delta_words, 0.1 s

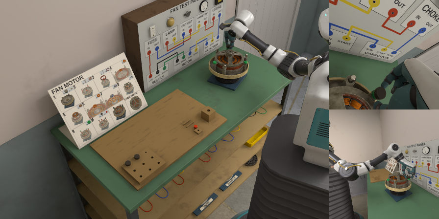R 304 942 1539, 1 100 0, -26 1 97, 15, tips 14 26 124, 15 68 125, 7 44 73, -10 40 64, -21 39 59. Base. Camera 1098, -3 67 74, 100 4 0

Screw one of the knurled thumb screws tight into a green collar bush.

R left 1 up 1 ccw 24 close 1t499500500i500500500m500500500r500500501l501500500 B500500500
